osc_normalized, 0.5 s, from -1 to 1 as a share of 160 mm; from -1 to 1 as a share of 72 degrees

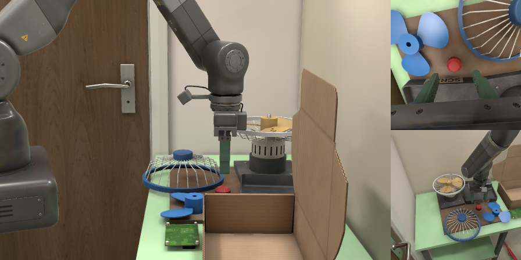R 531 2 85, 0 0 -100, 38 93 0, 60. Camera 104 -1015 416, 33 92 -23, 94 -33 0

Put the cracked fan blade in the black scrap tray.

[0.384, 0.243, 0.562, 0.000, -0.002, 0.171, -0.09]
